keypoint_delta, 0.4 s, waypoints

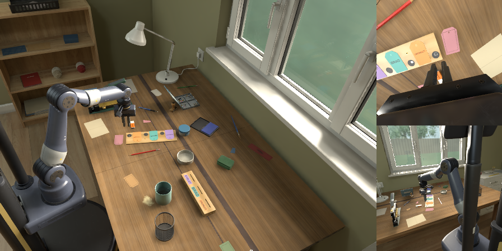R -290 1093 1228, 0 100 -1, -99 0 -11, 14. Base. Camera 1929, 4 66 75, 100 -5 0

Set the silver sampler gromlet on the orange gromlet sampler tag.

R508566494500500501501500498 B500500500
